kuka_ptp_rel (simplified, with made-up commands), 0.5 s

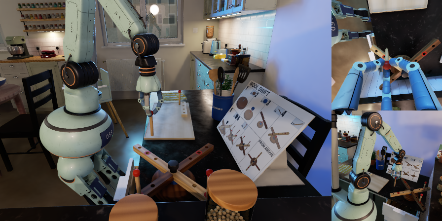R joints 21 2 129 5 41 5, 311 -117 225, 1 1 -100, 87 -50 0, 13, tips 0 -14 146, 13 7 146, -13 7 146. Torso joints 275. Base. Camera 462 -783 527, -12 91 -40, 99 12 -3

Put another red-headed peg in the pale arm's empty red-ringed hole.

PTP_REL {A1 7.39, A2 5.10, A3 -0.11, A4 2.10, A5 -4.58, A6 -9.03}
GRIP(0.0)
